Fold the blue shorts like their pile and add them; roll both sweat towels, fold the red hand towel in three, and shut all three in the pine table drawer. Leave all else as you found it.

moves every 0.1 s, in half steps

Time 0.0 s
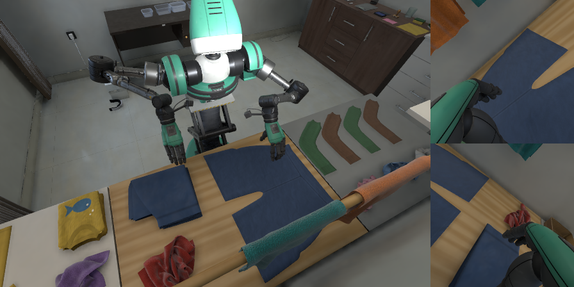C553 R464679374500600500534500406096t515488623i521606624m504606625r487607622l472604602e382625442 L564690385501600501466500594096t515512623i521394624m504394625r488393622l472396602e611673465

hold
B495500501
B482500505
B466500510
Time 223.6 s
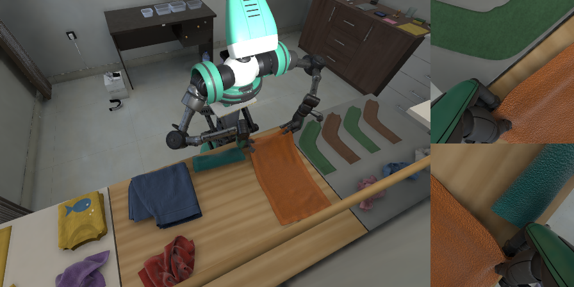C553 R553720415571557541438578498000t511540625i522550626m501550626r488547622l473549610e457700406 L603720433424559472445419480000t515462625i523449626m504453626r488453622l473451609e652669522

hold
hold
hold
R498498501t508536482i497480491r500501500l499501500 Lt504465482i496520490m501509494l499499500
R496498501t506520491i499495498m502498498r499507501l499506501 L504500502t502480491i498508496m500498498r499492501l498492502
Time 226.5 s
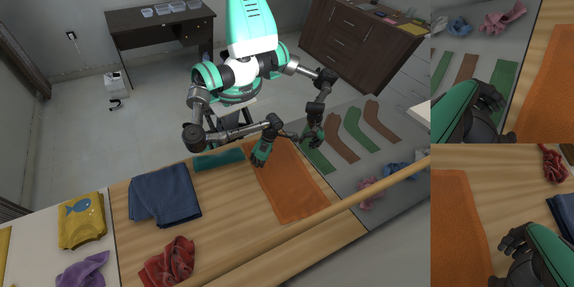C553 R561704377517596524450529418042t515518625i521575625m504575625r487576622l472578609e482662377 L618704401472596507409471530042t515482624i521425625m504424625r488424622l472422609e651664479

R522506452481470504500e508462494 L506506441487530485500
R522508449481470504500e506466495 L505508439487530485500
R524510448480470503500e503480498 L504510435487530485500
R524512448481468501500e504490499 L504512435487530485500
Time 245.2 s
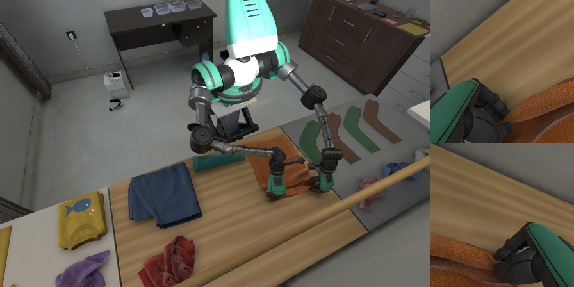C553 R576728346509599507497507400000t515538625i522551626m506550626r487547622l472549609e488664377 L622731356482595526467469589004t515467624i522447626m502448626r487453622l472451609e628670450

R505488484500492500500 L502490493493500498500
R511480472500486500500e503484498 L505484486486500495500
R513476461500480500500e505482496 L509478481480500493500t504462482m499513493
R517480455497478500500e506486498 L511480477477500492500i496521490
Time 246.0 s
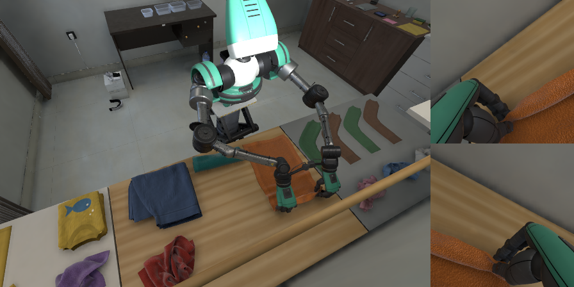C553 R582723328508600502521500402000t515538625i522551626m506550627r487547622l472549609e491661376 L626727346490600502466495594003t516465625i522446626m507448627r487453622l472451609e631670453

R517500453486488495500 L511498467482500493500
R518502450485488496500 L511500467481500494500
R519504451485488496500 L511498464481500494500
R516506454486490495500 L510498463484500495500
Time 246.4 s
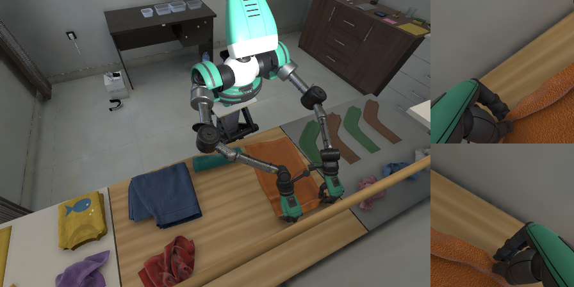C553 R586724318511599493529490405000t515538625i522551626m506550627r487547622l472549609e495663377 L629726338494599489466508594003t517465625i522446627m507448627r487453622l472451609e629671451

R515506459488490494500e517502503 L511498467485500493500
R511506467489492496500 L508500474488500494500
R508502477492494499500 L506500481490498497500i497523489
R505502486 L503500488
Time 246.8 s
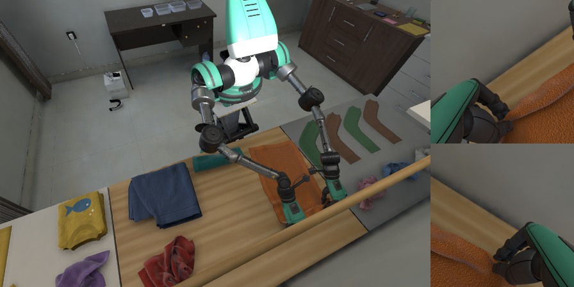C553 R588725311513598488534484407000t515539625i522551626m506550627r487547622l472549609e498663377 L630727333497598482466516593003t517464624i522445627m507447627r487453622l472451609e625672448

Lm498515492
R500500500499500498500 L500498500499500498500t503464482
Li497524489
Lt504463482
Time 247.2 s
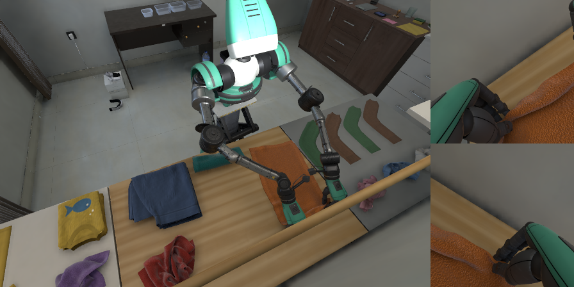C553 R588725311514598487534483407000t515539625i522551626m506550627r487547622l472549609e499663378 L630726332498598481466517593003t516465624i521445627m501449627r487453622l472451609e625672448

Li497525489
Lm504514493
hold
R498500507 L498500507503500500500
R497500512503500500500 L495502514504500502500m501515492
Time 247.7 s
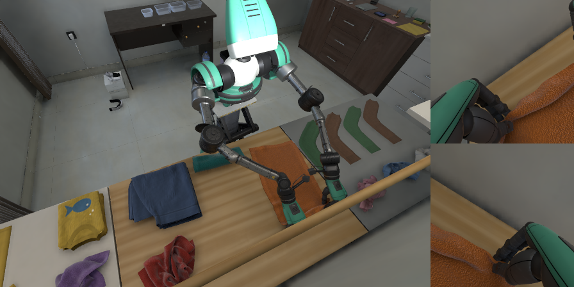C553 R588725311514598487534483407000t515539625i522551626m506550627r487547622l472549609e498664377 L630727333498598482466516593003t517465625i522446627m505449627r487453622l472451609e625672448

R494500519504500502500 L494504522508500504500
R494500522504500502500 L493504528511500504500
R492502523504500502500 L490504530514500505500
R495502524 L490506530512500503500t503462481e518494511
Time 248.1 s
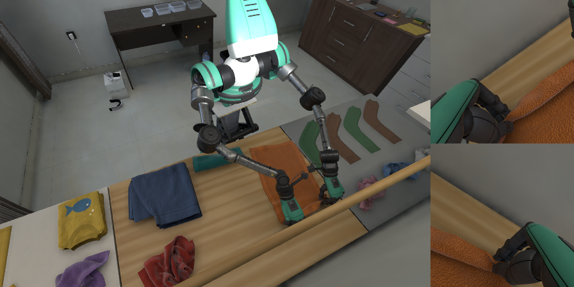C553 R587726315513599490534486407000t515539625i522551626m506550627r487547622l472549609e496663377 L629728338495599489466509593003t517465625i522446627m505449627r487453622l472451609e628672451

R495502524504500502500 L488506531510500503500e521496515
R494500522504500502500 L490506530508500504500
R496498518 L490504527507500502500
R496500515503500500500 L491504524507502502500
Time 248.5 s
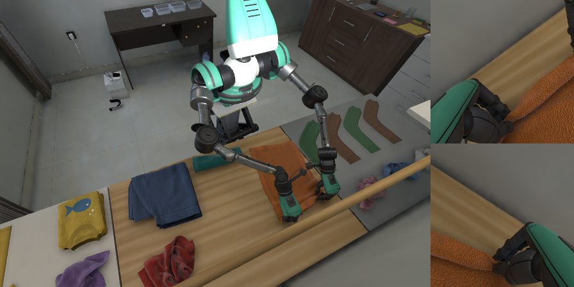C553 R586726320512599492534488407000t515539625i522551626m506550627r487547622l472549609e493663377 L626729345493600495465502594003t517466625i522446627m505449627r487453622l472451609e632672454

R497502512 L491504519
R499502508503500500500 L497502512504500502500
L499502506t503461481
hold
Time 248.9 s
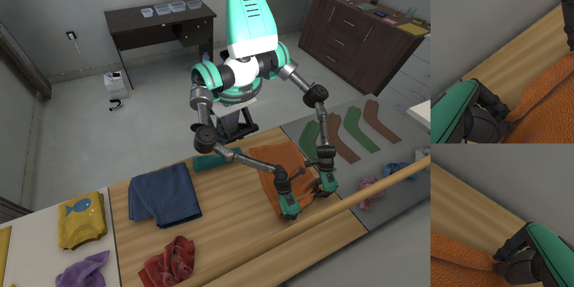C553 R586727322512599494534490406000t515539625i522551626m506550627r487547622l472549609e493663377 L625729347492600497466500594003t517466625i522446627m505450627r487453622l472451609e633672456

R500498500 L498502501
hold
Lt503462482i497523490m500513493r500499500l500500501
Lt501475490i498512495m500504496r499492501l498494502
Lt499497497i499494499m498486500r499482501l499484501
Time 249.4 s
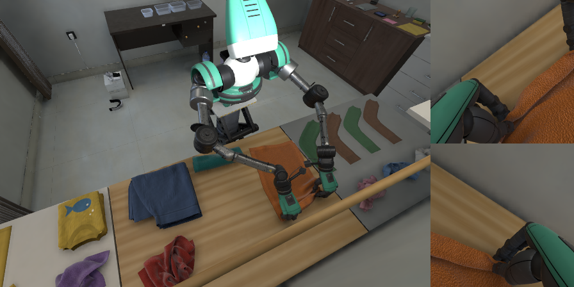C553 R586726322512599494534490406000t515539625i522551626m506550627r487547622l472549609e493663377 L625729348492600497466500594004t517465625i522445627m507448627r487449622l471448610e633672456

Lt498512499i500485500m497483499r500474501l500477500
L500500500t498516500i499482498m498485499r500482499l501482499
Lt498517500i499484497m499487498r501490499l501491499
Lt499507500i500493499m500493499l501495499
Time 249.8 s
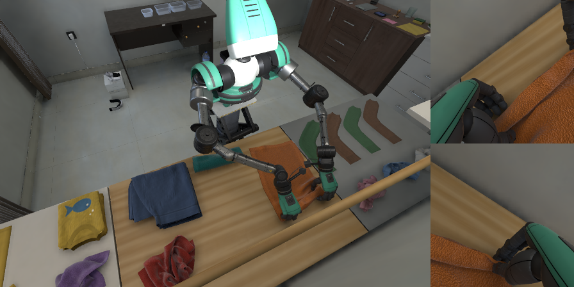C553 R586726322512599494534490406000t515539625i522551626m506550627r487547622l472549609e493663377 L625730348492600498466499594034t515478624i521428625m504431625r487428622l471428610e633672456

Lt500501500i500499500
Lt500498500l501498500
hold
L500496497t500499500
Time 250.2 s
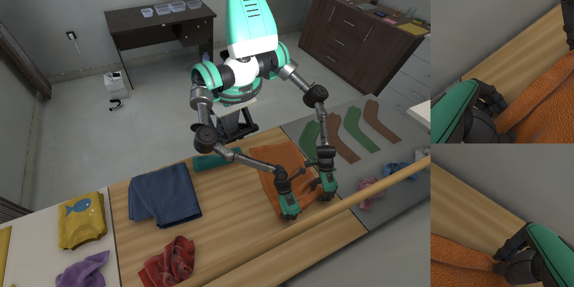C553 R586726322512599494534490406000t515539625i522551626m506550627r487547622l472549609e493663377 L625730347492600498466499594037t515479624i521427625m504427625r487427622l473425609e633672456

L500494497
L502492496t500496500i500501500r500504500l500505500
L502488496t501492499i500503500m500502500
L502484493t500498500i500500501m499500500r500503500l500503500
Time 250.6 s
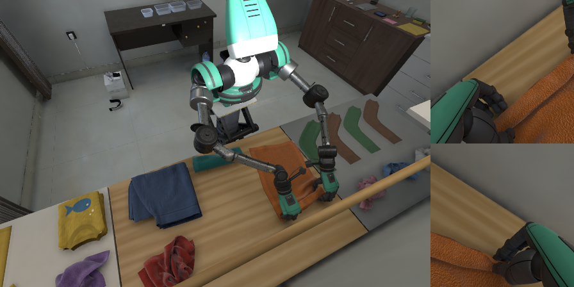C553 R586726322512599494534490406000t515539625i522551626m506550627r487547622l472549609e493663377 L625728347492600498466499594033t515476624i521428625m504427625r487430622l473429609e633672455

L503482490t500503500i500499500r500497500l500496500
L505482486i500499500m500499500l500496500
L505484484
L507486480
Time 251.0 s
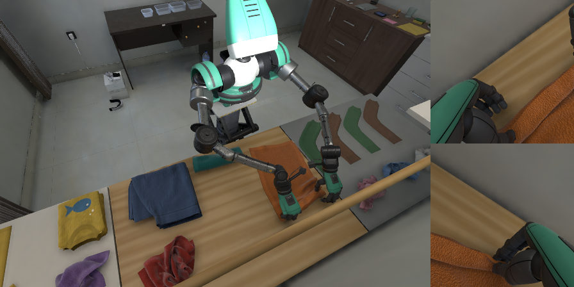C553 R586726322512599494534490406000t515539625i522551626m506550627r487547622l472549609e493663377 L626724343492600498466499594036t515479624i521428625m504427625r487427622l473426609e631670452

L509492476
L508496477
L505500486
hold
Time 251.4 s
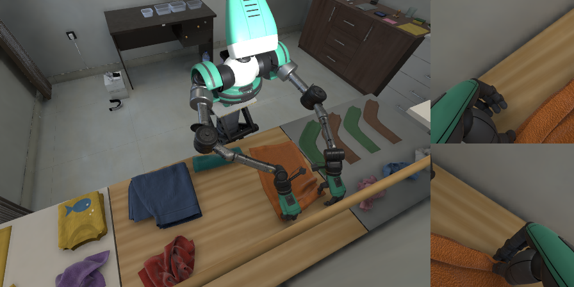C553 R586726322512599494534490406000t515539625i522551626m506550627r487547622l472549609e493663377 L628724339492600498466499594036t515479624i521428625m504427625r487427622l473426609e627669448

hold
Lr500501500
L500500507503496500500t500499500r500503500l500503500
L498500514508492504500t501492499i500504500m500501500
L497500520512486506500t500498500i500502500m500502500l500501500
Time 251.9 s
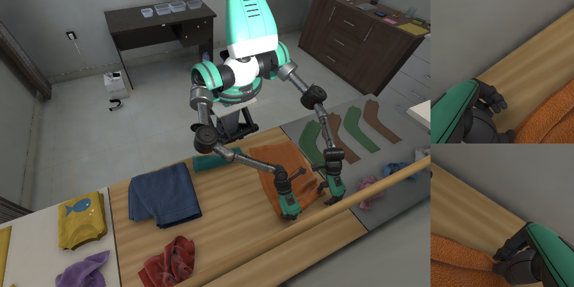C553 R586726322512599494534490406000t515539625i522551626m506550627r487547622l472549609e493663377 L628724341491600500463497593034t515477624i521429625m504427625r487429622l473428609e627669449

L495500521516482508500t500496500i500502500m500501500l500501500
L497500520517482510500t501488497i500507498m500504499
L496500518517482510500t500501500i500501500m500500501
L497502517518482507500t500495499i500504500m500502500
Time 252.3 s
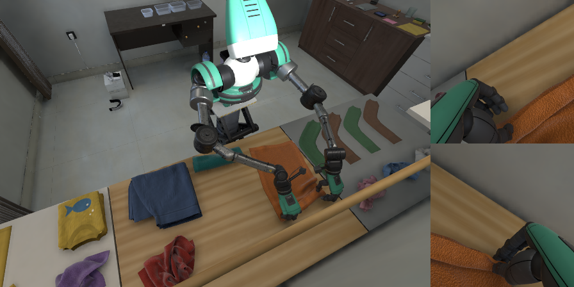C553 R586726322512599494534490406000t515539625i522551626m506550627r487547622l472549609e493663377 L627724345483598510452483586021t516468622i521434624m504430625r487430622l473428609e626667447

L497504512515484507500t499507502i500496501
L499512508509490506500m500501500
L499518508504496502500
L496518505
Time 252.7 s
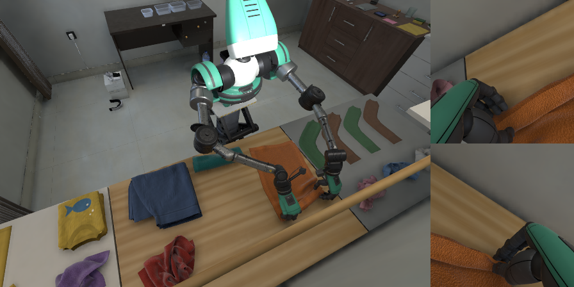C553 R586726322512599494534490406000t515539625i522551626m506550627r487547622l472549609e493663377 L626726348479597515446475580029t515474624i521431625m504431625r487430622l473428609e623667445

L500514503t500501500
hold
L500502500
hold
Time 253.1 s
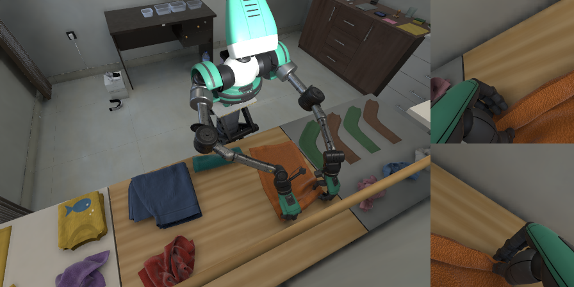C553 R586726322512599494534490406000t515539625i522551626m506550627r487547622l472549609e493663377 L626728348479597515446476580030t515475624i521431625m504431625r487430622l473428609e623668446

hold
hold
L500500503t500495500i500504500m500505500r500506500l500505500
L498502504
L496502505i500504500m500505500r500506500l500505500
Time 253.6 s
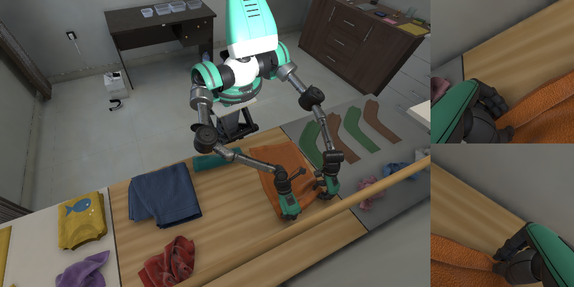C553 R586726322512599494534490406000t515539625i522551626m506550627r487547622l472549609e493663377 L626729348479597515446476580022t515471624i521434625m504435625r487435622l473433609e624669446

L496502505t500496500i500504500m500505500r500506500l500505500
L496502505t500496500i500504500m500505500r500506500l500505500
L496502505t500496500i500504500m500505500r500506500l500505500
Lt500496500i500505500m500505500r500506500l500506500
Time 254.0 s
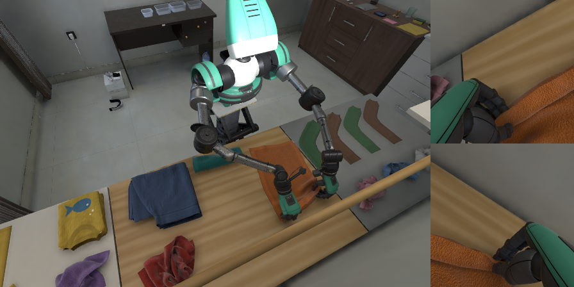C553 R586726322512599494534490406000t515539625i522551626m506550627r487547622l472549609e493663377 L625729349479597515446476581013t515467624i521438625m504440625r487442622l472439609e625669447

L498502504t500496500i500505500m500505500r500506500l500506500e504494502
Lt500496500i500505500m500505500r500506500l500506500
Lt500495500i500505500m500506500r500506499l500506500
Lt500494500i500506500m500506500r500506499l500506500
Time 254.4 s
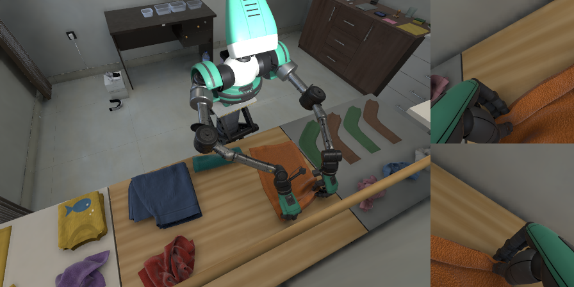C553 R586726322512599494534490406000t515539625i522551626m506550627r487547622l472549609e493663377 L625729350479597515446476581007t515465625i521442626m504444626r487448622l472445610e625668447

Lt500493499i500506499m500507499l500506500
Lt500496499i500508499m500508499r500503500
Li500508498
Li500508498m500503498
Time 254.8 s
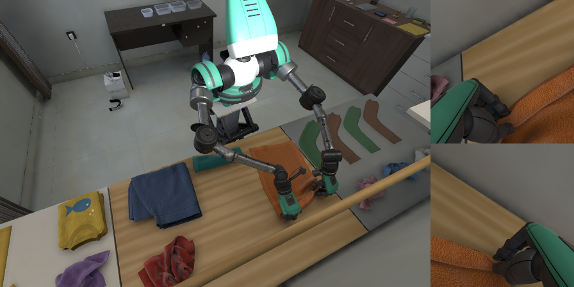C553 R586726322512599494534490406000t515539625i522551626m506550627r487547622l472549609e493663377 L625729350479597515446476581005t515468626i521448626m504449627r487453621l472451610e625668447

Lt500485496m501505497
Lt502471490i499512495m501509495
R498496501 L502492499496502498500t504461482i498519491m501513493
R500492500 L502480496491504494500t504458480i497520490m501514493
R500488497497500500500 L504470492484508489500m502514492
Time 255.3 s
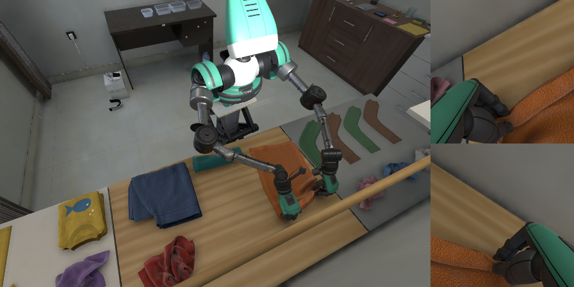C553 R585726322512599494534490406000t515539625i522551626m506550627r487547622l472549609e492663377 L625728349481597513447479582002t514465626i520448626m501448627r487453621l472451610e627668448

R499486496494498499500 L508464487478512487500i499520490
R500488493493498498500 L509470481475514486500i498522490m503515492
R500490490492500496500 L508482477475514486500
R502494486489500496500 L509494471473512487500m502516492
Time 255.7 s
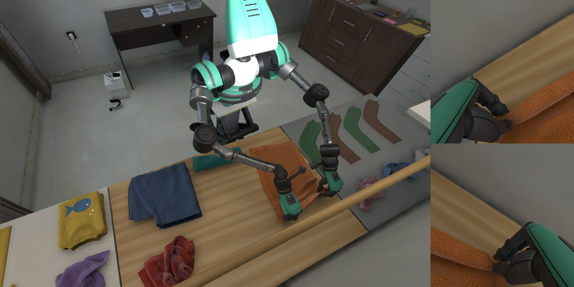C553 R586723320513599490534486407000t515539625i522551626m506550627r487547622l472549609e491663377 L627722345491600500453496588002t517464626i521447626m506446628r487453621l472451610e631668452

R501496482486500495500 L511500467474510489500
R503498478485500493500 L513502463474510489500
R504498475485500493500e503502500 L514500458472510489500m501517491
R505498474486500495500 L514500455474510489500t503462480
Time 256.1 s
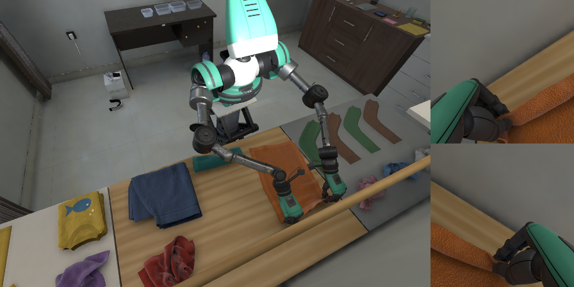C553 R586723315517596479533474409000t515539625i522552626m506550627r487547622l472549609e491664377 L630722336499598479462519590000t517461625i520446627m504451626r487453621l472451610e631671453

R505498474488500497500 L512500459478508491500i499525489
R505500479490500497500 L510500466482506493500
R503498483492500496500 L508500474486504495500
R500498490 L504498485
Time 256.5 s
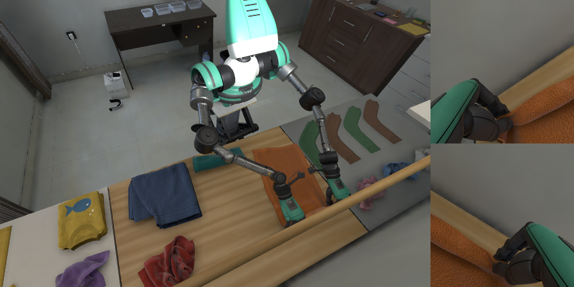C553 R587723310520594472533467411000t515539625i522552626m506550627r487547622l472549609e493665377 L632722328503594467468533589000t518461625i521446627m506451627r487453621l472451610e627672450

hold
L500498500499500498500
hold
hold
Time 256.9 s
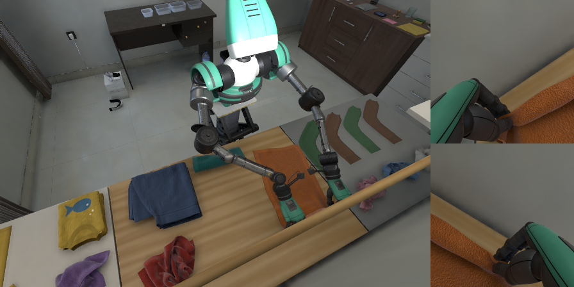C553 R587722309520594472532466412000t515539625i522552626m506550627r487547622l472549609e493665377 L633722327504594465468534588000t518461625i521445627m506451627r487453621l472451610e626672449

hold
R503500490497500500500 L498500501497500500500
R507500482493500498500 L498500504493500498500
R506498488488502497500 L499502506488500497500i498525489
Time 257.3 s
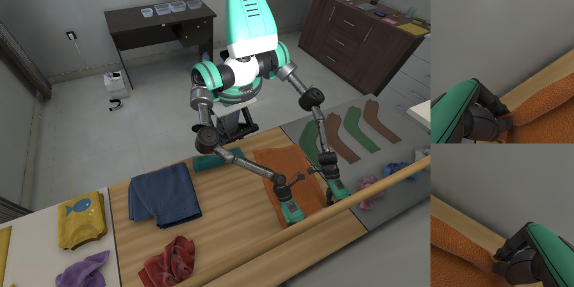C553 R588723307521593470532464412000t515539625i522552626m506550627r487547622l472549609e494666377 L632722327504593463468536588000t518461625i521445627m506451627r487453621l472451610e627673450

R503494500485504496500 L500504510484502495500
R495488521484504495500 L496504515481504494500e521526532
R487484537482504493500 L494506519480506493500
R486488545482506493500e470506500 L494506519480506493500
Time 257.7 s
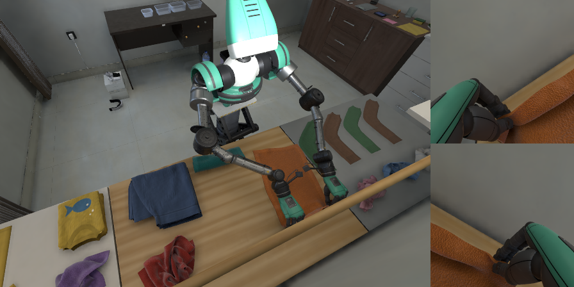C553 R587720310523588458528453416000t515539625i522552626m506550627r487547622l472549609e491668378 L632723330507587451472549583000t518461625i522445627m507450627r487453621l472451610e631679457

R486492545482506493500 L494506519480506493500
R488500541484504495500 L496508518481506494500
R488510538484504495500 L497510517482504496500
R489518536482504496500 L497510517485504496500
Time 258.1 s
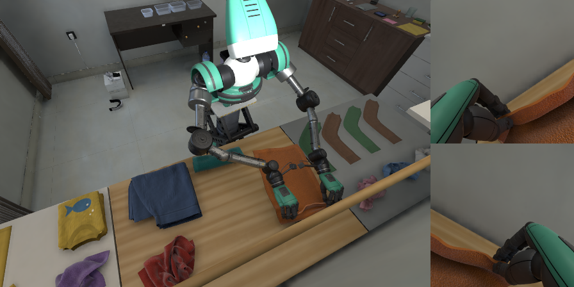C553 R585720319525581447523442422000t515539625i522552626m506551627r487547622l472549609e486671378 L631724333509579440478561576000t518461625i522445627m507450627r487453621l472451610e631688464

R490524534482504496500 L495510516485504496500
R494526532484504495500 L498510514486504495500
R493526528486504495500e508520507 L497512512488504497500
R494522519490502497500 L498508511490502497500
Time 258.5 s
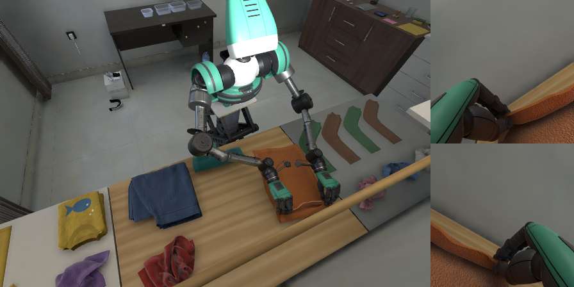C553 R583725325526573437518432429000t515539625i522552626m506551627r487547622l472549609e486676380 L630726336509573432482568571000t518460625i522445627m507450627r487453621l472451610e627697469

R497518512493502498500 L499508508494502499500
R498510507
hold
hold
hold
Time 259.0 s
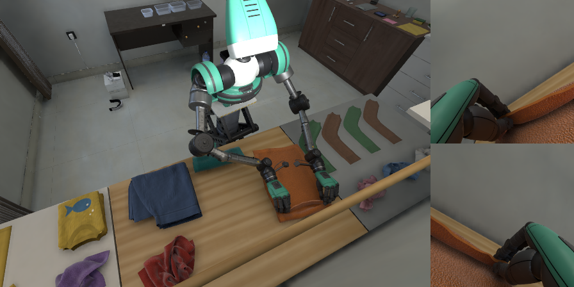C553 R583727326526571434517430431000t515539625i522552626m506551627r487547622l472549609e487678381 L630727337508571430483570569000t518460625i522445627m507450627r487453621l472451610e625699471

R498500504 L499498506
R497500510t503528487i498486494m499493495r500505501l499505501 L497498510t500472487i498518493m498508495r500495501l499496500
R495498514504500502500t501505496i499504499m498509498r499514501l498516501 L496498511503500500500t498496496i499500498m498491499r499483502l498484501
R495498514507500502500t499483500i500519500m498519499r499522501l499523501 L494498512506500501500t497516499i499484499m498478500r498475500l499477501
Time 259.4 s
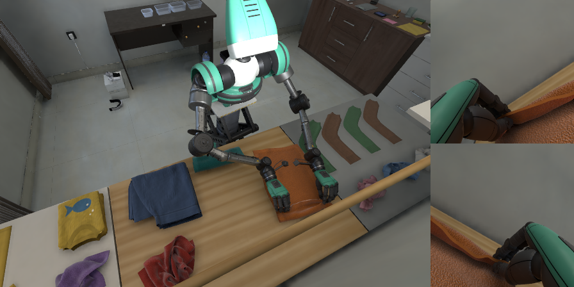C553 R582727328525572435518431430000t516540625i523553626m505553626r487552622l471554610e486678381 L630727338508572431483570570000t518460624i523444627m505449626r487448622l471446610e627699472

R494496512510500503500t499478500i498522499m499521499r500522499l500521499 L495494514510500503500t497522500i499482499m499477499r500481500l501477499
R494496512512500503500t500476501i498520499m499517500l501511499 L492494513512500503500t498524501i499482499r502491499
R493492515515500504500t500490500i499509499m500508500r501508499l502507499 L493494515515500504500t499511500i500491499m500493499r502494499e540452498
R494494519519500506500t500495500i500502500m500502500 L493494518518500504500t500503500i500498499e542446496
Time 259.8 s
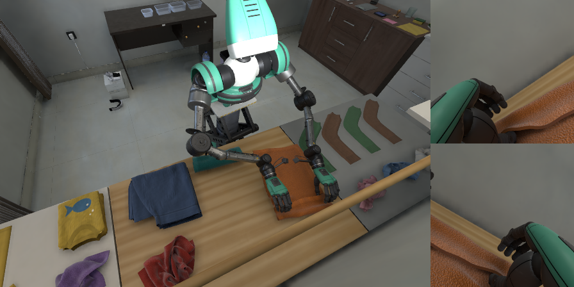C553 R581727331524578442519437424040t515520624i521576625m504575625r487573621l472574610e484676380 L628727341507577437481563575041t515482624i521425625m504427625r488429622l472424609e633693473

R493490520522500506500t500497500 L494490519522500506500t500499500e539444496
R491486522522500506500i500499500 L491488522525500507500
R489476526524500505500t500499500 L490478527526502505500
R488474531525500507500t500501500 L487472532526502505500
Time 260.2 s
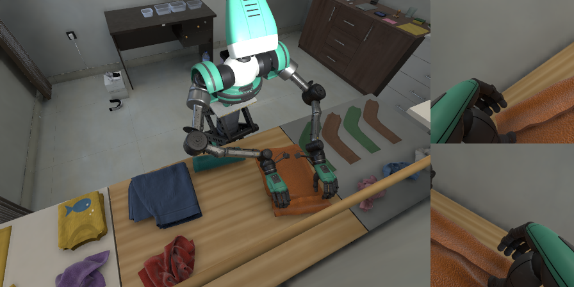C553 R579724336520587455521451415042t515517624i521575625m504574625r488574621l473577609e481672379 L627724346504587451479549585041t515481624i521426625m504426625r488425621l472423609e641681472

R492474536522500506500t500502500 L490474537524502505500
R494480542519500506500e495480494 L491480542519500506500
R494480556522500506500 L490480557522500506500
R494478569528502507500 L486478572528502507500
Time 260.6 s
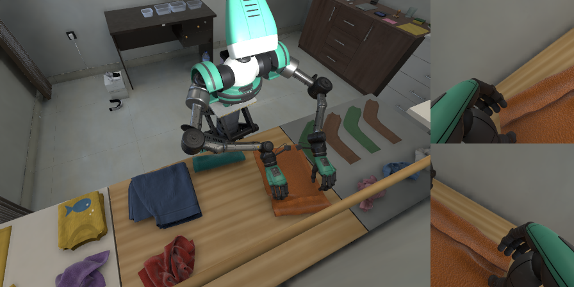C553 R577720346517594470523466409040t515519624i521575625m504574625r488575621l473577609e479669378 L624720356500594465477534591041t515481624i521426625m504426625r488425621l472423609e647673476

R493478578530502507500 L485476578530504507500
R490482582530502507500 L484482579530502507500e523458531
R490488582529502509500 L483488577530502507500
R491492579529502509500e510494497 L481492579530502507500
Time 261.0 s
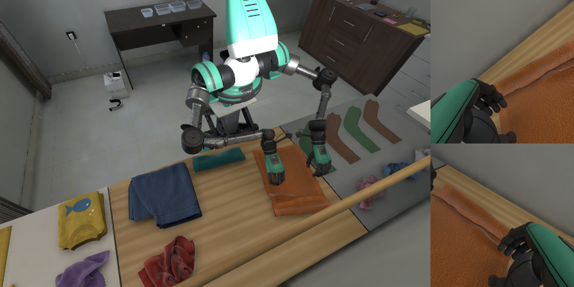C553 R575717362512598488523485404040t515519624i521575625m504574625r488575621l473577609e479667378 L621717372495598483477516596041t515481624i521426625m504426625r488425621l472423609e652665483

R489498580525502507500e510498497 L481498579528502507500
R490500582524500505500e510504500 L481502579524502505500
R489504583522500506500e514510502 L480504577521502505500
R489506583522502506500e514512502 L480506577521500505500
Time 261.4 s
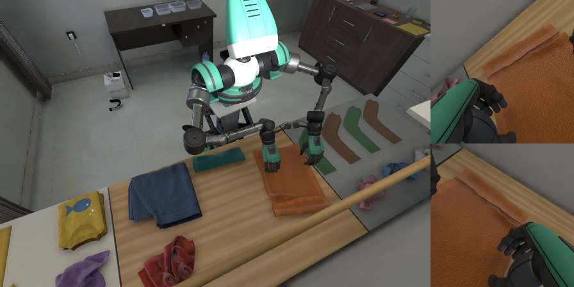C553 R573717382507599507522506403040t515519624i521575625m504574625r488575621l473577609e481668378 L617717391491600503478495598041t515481624i521426625m504426625r488425621l472423609e654662490

R489510583522502506500e515516504 L478512578522500506500
R489512580521500505500e515518504 L477514577522502506500
R489514573518500504500e514518505 L479516570521502505500
R489516566518500504500e514518505 L484516559518500504500
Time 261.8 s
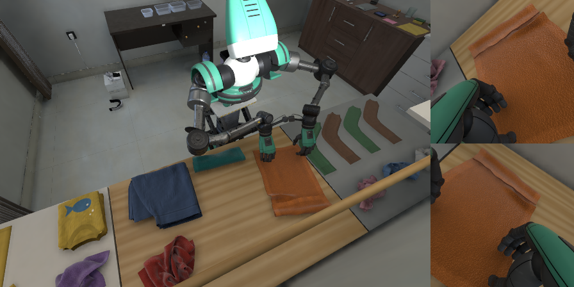C553 R570720399504598522521520404040t515519624i521575625m504574625r488575621l473577609e484672379 L612720408487597518480479596041t515481624i521426625m504426625r488425621l472423609e656661497

R492510550514500502500 L486512542514500502500
R495510534510502503500 L490512530508500501500
R497504517 L493506515
L499502506503500500500
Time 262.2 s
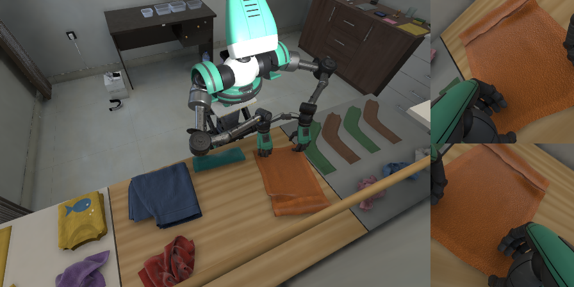C553 R569721407503596529520528406040t515519624i521575625m504574625r488575621l473577609e486674380 L610722415486596525480473594041t515481624i521426625m504426625r488425621l472423609e656661500

hold
hold
hold
hold
R500504500 L500504500
